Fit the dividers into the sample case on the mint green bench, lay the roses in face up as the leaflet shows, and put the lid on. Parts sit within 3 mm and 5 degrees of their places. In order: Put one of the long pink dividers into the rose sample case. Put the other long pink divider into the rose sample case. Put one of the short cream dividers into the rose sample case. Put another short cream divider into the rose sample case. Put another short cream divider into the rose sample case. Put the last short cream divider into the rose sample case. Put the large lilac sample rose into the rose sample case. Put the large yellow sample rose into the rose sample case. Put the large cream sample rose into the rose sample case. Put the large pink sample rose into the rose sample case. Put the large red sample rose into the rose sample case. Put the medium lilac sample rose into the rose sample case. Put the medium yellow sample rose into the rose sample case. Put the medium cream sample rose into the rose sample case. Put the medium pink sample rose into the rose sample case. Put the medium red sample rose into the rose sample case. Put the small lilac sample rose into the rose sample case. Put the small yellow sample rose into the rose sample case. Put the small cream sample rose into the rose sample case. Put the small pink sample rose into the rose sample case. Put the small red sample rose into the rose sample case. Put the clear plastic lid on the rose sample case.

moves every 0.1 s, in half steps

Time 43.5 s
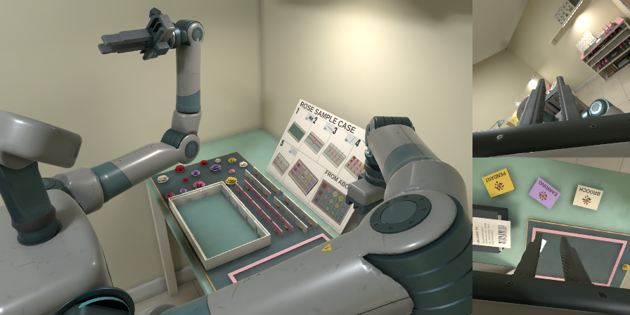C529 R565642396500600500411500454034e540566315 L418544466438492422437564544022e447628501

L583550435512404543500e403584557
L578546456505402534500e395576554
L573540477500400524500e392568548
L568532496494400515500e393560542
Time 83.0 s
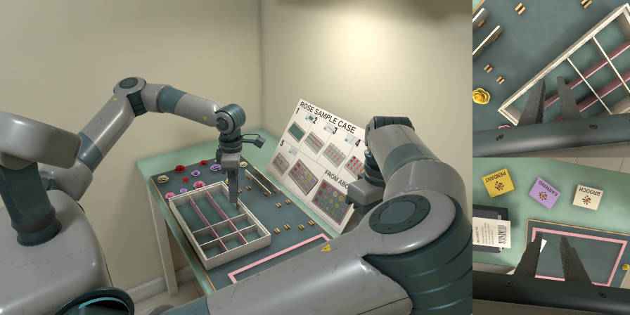C529 R565642396500600500411500454034e540566315 L490665478499600500489500401022e413591515

L534498564502548500500
L534498564500548498500
L532498564500548498500e512514500
L532498564500548498500
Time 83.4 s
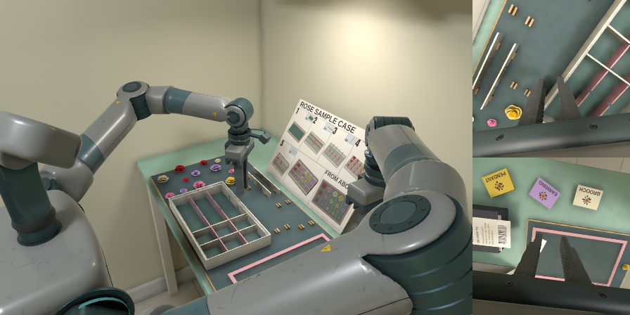C529 R565642396500600500411500454034e540566315 L496665490500600500461499408022e415595515

L532498564502548500500
L532500564502548500500
L532500564502548500500
L532498566502548498500
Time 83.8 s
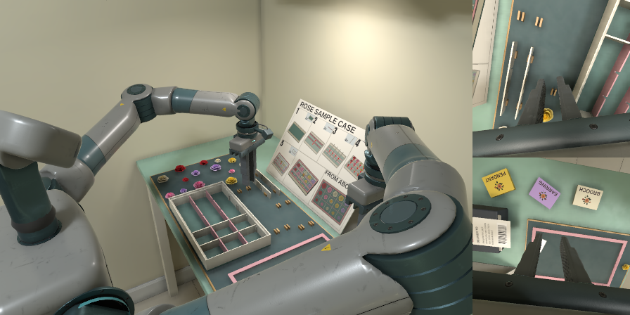C529 R565642396500600500411500454034e540566315 L502665501499600500436499423022e418597515

L534502564500548498500
L531506562500548500500
L526520551502544500500
L518530538502540500500
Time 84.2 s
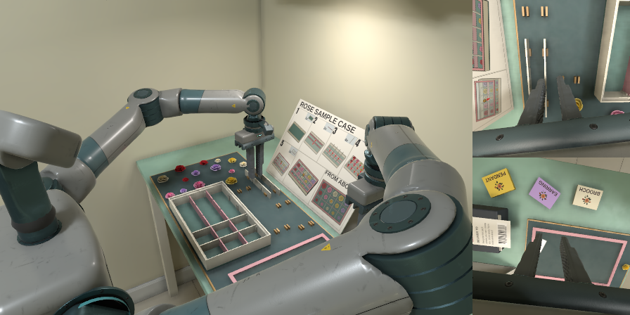C529 R565642396500600500411500454034e540566315 L507667512499600499417499445022e422600513

L509526521502526498500
hold
hold
hold
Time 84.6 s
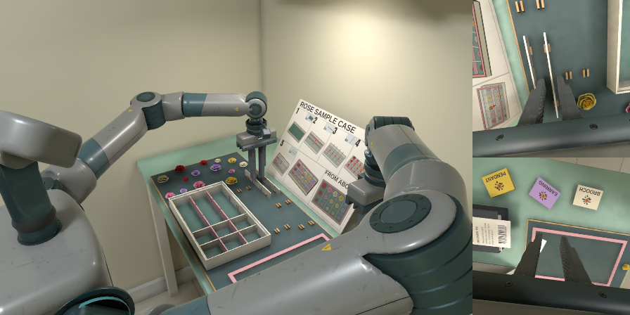C529 R565642396500600500411500454034e540566314 L509670515500600500411500455022e423603514

L500498498
hold
hold
L498512498
L498526498
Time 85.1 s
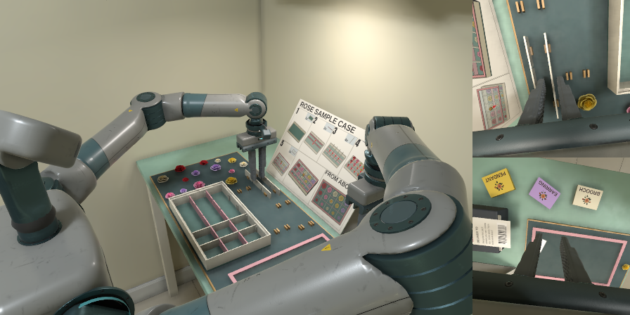C529 R565642396500600500411500454034e540566314 L509671515500600500411500454022e423603514

L496536499
L496536499
L495524497
hold
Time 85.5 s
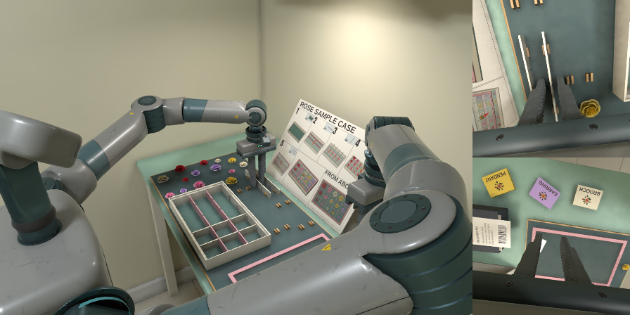C529 R565642396500600500411500454034e540566315 L509677515500600500411500454022e423606514

L500500498
hold
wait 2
L498498498500500500478
hold
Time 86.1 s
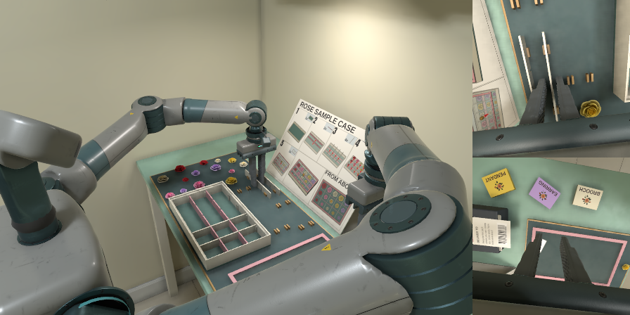C529 R565642396500600500411500454034e540566315 L509677515500600500411500454004e423606514

hold
hold
L498494498
L498488498
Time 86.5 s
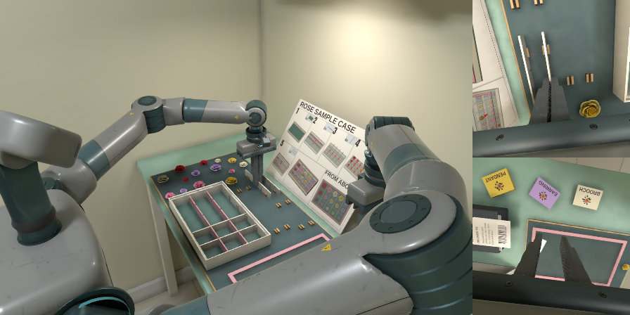C529 R565642396500600500411500454034e540566315 L509677514500600500411500454002e423606514

L498472498
L500452498
L497438496500492500500e507466491
L490434489500476502500
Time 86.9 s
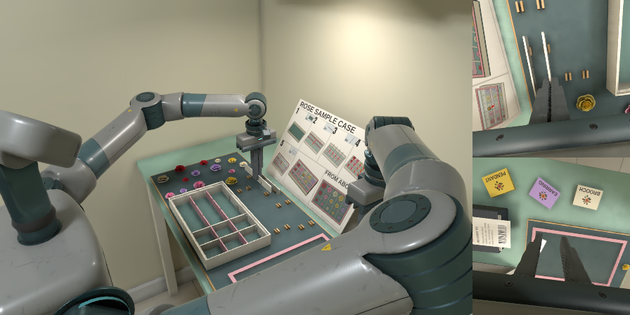C529 R565642396500600500411500454034e540566315 L509669514500600500412500452002e423603514

L481442479500462502500
L471458466500456502500
L461474457500454500500
L459486452500452500500
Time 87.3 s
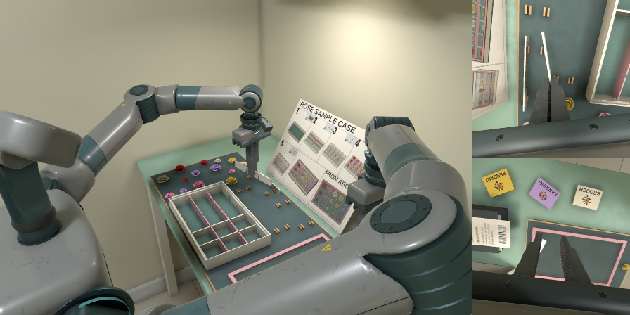C529 R565642396500600500411500454034e540566315 L504662509500600501428500431002e419597514

L456494448500452500500
L456498446500452500500
L454498448500452500500
L454498448498452500500
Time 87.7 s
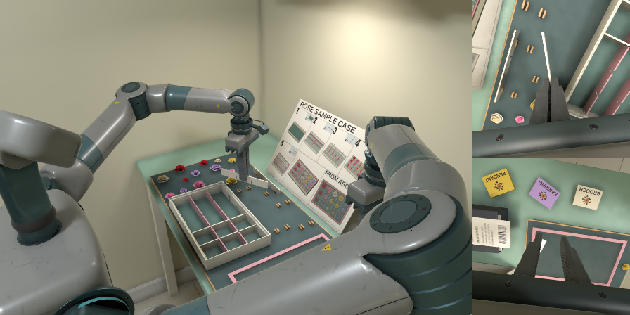C529 R565642396500600500411500454034e540566315 L497662501500600501448501415002e413595516

L454498448498452500500e474486504
L456498446498452500500
L456498446500452500500
L456498446500452500500
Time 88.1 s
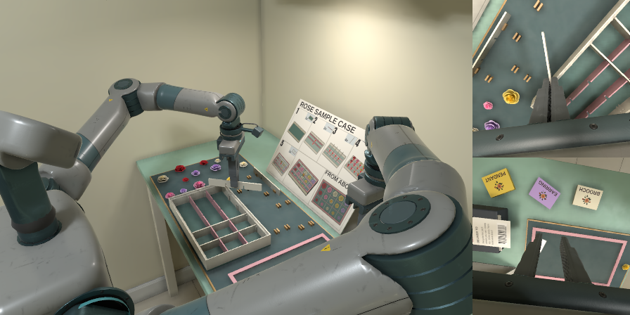C529 R565642396500600500411500454034e540566315 L488662491500600501478501402002e408592517

L456498448500454500500
L456498448498454500500
L454498448498452500500
L454498448498452500500e486484498
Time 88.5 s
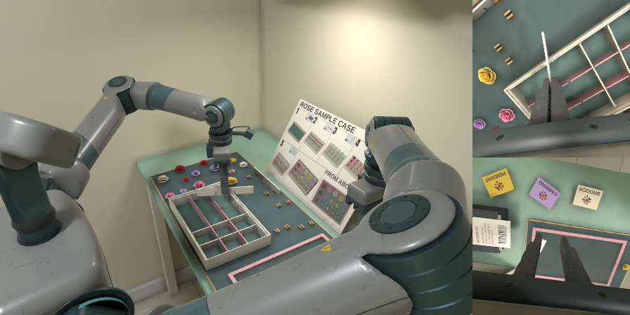C529 R565642396500600500411500454034e540566315 L481662482500600501507501400002e404590517

L454500446500452500500e489480496
L456502446500452500500
L459508452500454500500
L466518459498456500500
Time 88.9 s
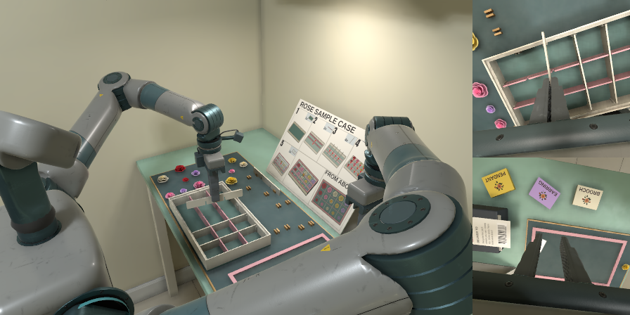C529 R565642396500600500411500454034e540566315 L474663473500600501534501406002e401587517

L475520469498466502500
L485514482
L493504493500492500500
hold
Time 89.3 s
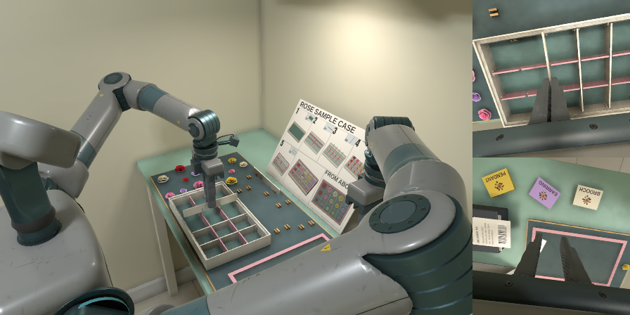C529 R565642396500600500411500454034e540566315 L471666470500600501545501411002e401587517

hold
hold
L500502498
L500508498
L500514498
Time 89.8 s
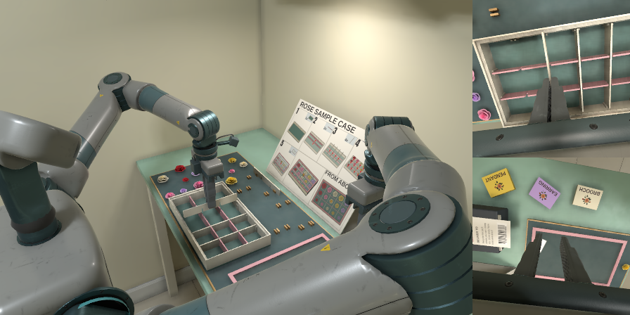C529 R565642396500600500411500454034e540566315 L471666470500600501546501411002e401588517

L498520498
L498524500
L498526500
L498526498
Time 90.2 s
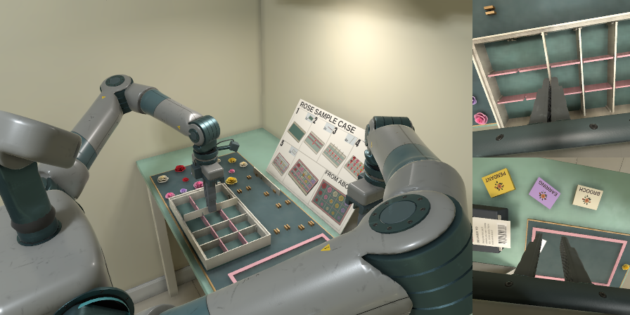C529 R565642396500600500411500454034e540566315 L471670470500600501545501411002e402590517

L500528498
L500528500
L498524500e506510501
L498514498
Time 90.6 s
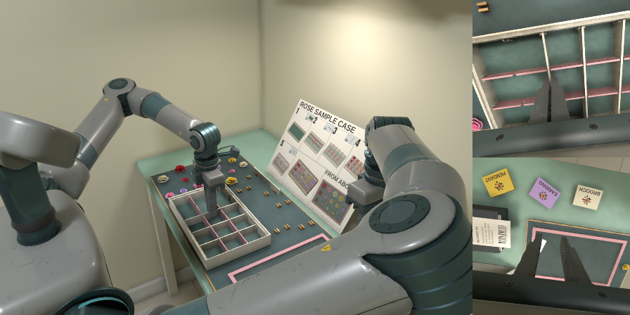C529 R565642396500600500411500454034e540566315 L471675470500600501546501411002e403592518

hold
hold
hold
L498502498498500500520
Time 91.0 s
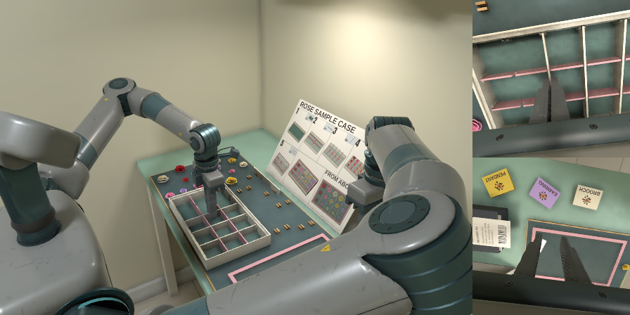C529 R565642396500600500411500454034e540566315 L471676470500600501546501411002e403592518

hold
hold
hold
L500490500
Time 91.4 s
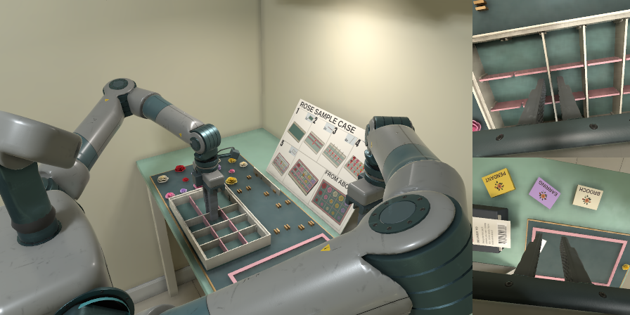C529 R565642396500600500411500454034e540566315 L471676470499600500546500411022e403592518

L500480500
L500468500
L498456498
L505452505500508500500
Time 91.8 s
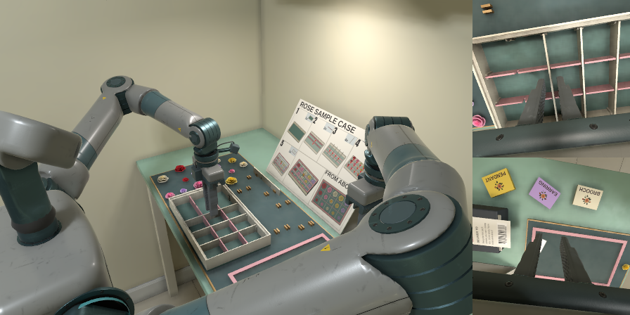C529 R565642396500600500411500454034e540566315 L471671470500600500545500411022e402590517

L517454520500524500500
L531464534500538500500
L543478546500546500500
L548490550500548500500e520510499
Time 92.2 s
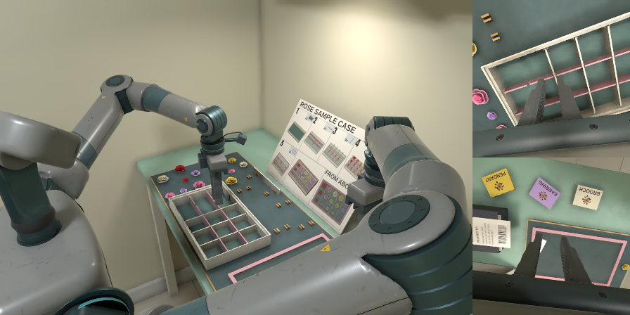C529 R565642396500600500411500454034e540566315 L477665477499600500525500403022e403590517

L548498554502548500500e524512498
L548498554502548498500e524514498
L548500554502548498500e528516498
L551498555500548498500e532514495
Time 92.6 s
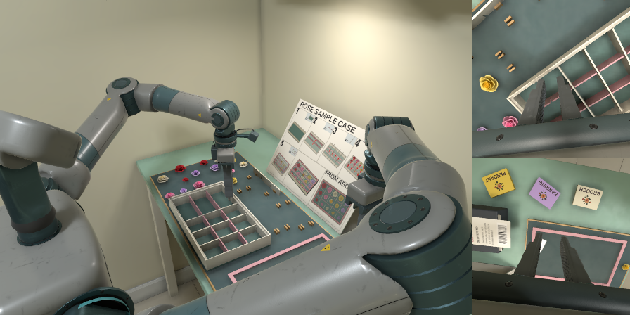C529 R565642396500600500411500454034e540566315 L486665486500600500496500400022e406592517

L550498553500548500500e534516495
L550498553502548500500e534518495
L550498553502548498500e535516493
L548498554502548498500
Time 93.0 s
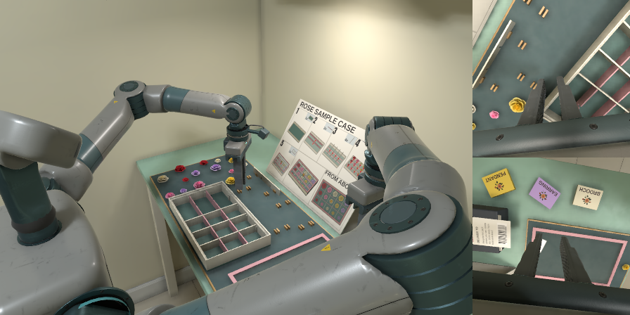C529 R565642396500600500411500454034e540566315 L495665496500600499467499406022e412594516

L548498554502548500500
L549498556502548500500
L550498553502548500500
L550500553500548498500
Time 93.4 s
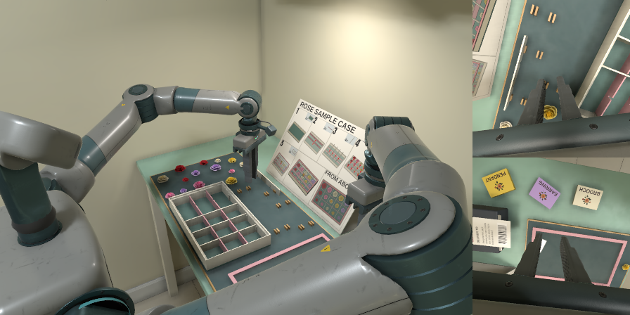C529 R565642396500600500411500454034e540566315 L504665505499600500441499419022e418597514

L550498553500548498500
L549502556502548498500
L548504554502548498500
L543512548502546500500
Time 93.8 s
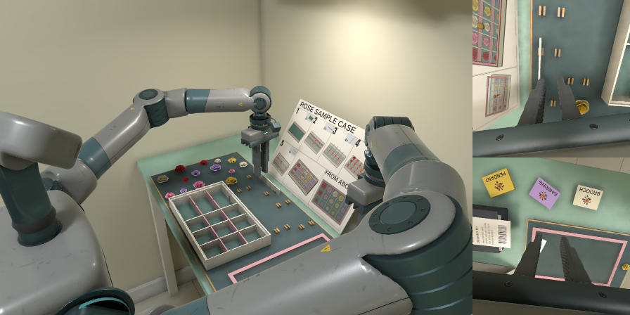C529 R565642396500600500411500454034e540566315 L513666515500600499421499439022e426600511

L534526537502542500500
L522528523502534500500
L510520513
hold
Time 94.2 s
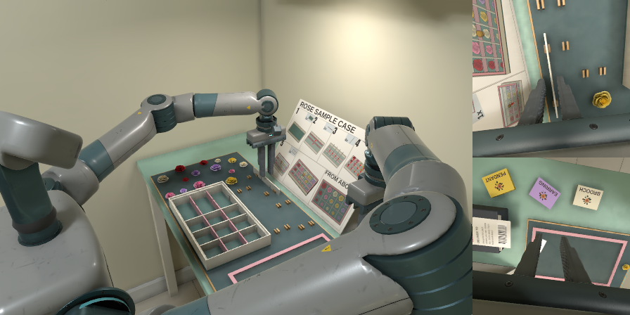C529 R565642396500600500411500454034e540566314 L517670519499600499411499454022e432603509

hold
hold
hold
L498512498
L495526497
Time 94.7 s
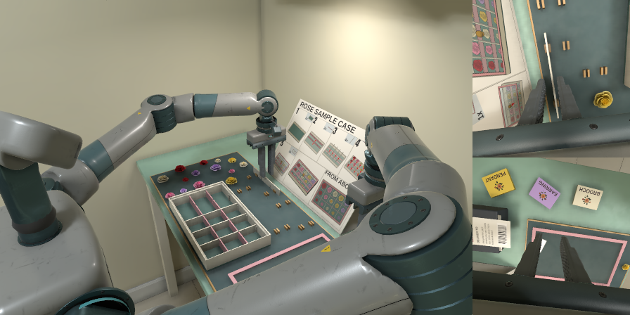C529 R565642396500600500411500454034e540566314 L517671519500600500411500455022e432604509

L495538497500500498500
L496536499
L496524499
hold
